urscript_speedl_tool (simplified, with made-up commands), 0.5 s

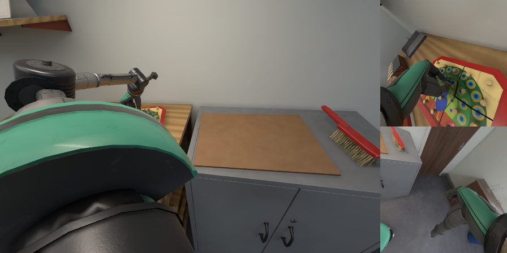R 397 154 -206, 0 100 -1, 87 0 50, 96, tips 15 -12 123, 21 106 124, 4 106 125, -13 107 122, -28 104 102. L -296 411 694, 0 100 1, 83 1 -55, 0, tips 15 -36 125, 16 -58 126, 7 -44 67, -10 -41 60, -21 -40 54. Base. Head 60 35. Camera 1359, -4 60 80, 100 7 0

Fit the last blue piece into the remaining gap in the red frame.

right: speedl(in_tool([0.000, 0.000, 0.000, 0.00, 0.00, 0.00]), a=5)
right: rq_move(0)
right: set_thumb([0.000, 0.000, 0.000])
right: set_index([0.000, 0.000, 0.000])
right: set_middle([0.000, 0.000, 0.000])
right: set_ring([0.000, 0.000, 0.000])
right: set_little([0.000, 0.000, 0.000])
left: speedl(in_tool([0.001, 0.000, 0.018, 0.00, 0.00, 0.00]), a=5)
left: rq_move(255)
left: set_thumb([0.000, 0.000, 0.000])
left: set_index([0.000, 0.000, 0.000])
left: set_middle([0.000, 0.000, 0.000])
left: set_ring([0.000, 0.000, 0.000])
left: set_little([0.000, 0.000, 0.000])
set_base([0.000, 0.000, 0.000])
set_head([0.00, 0.00])
